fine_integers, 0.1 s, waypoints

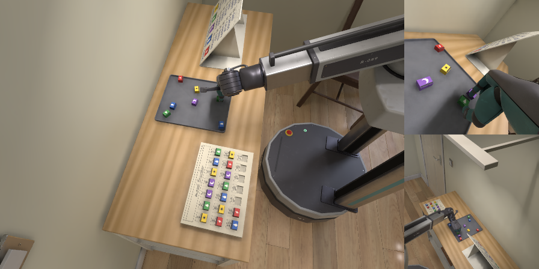R 614 145 49, 0 0 -100, 30 -95 0, 10, tips 15 27 121, 15 68 123, 6 36 87, -9 31 78, -18 32 70. Base. Camera 496 779 855, 14 -47 -87, -95 -31 1
61422,14473,4948,31049,4735,-53,997,1465,2727,12146,1495,6798,12261,636,3650,8676,-853,3128,7841,-1836,3197,7034,0,0,0

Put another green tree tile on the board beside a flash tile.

61758,13757,4540,31133,4055,-46,1007,1448,2701,12152,1461,6837,12261,634,3644,8678,-859,3126,7828,-1801,3212,7063,-50,10,-2
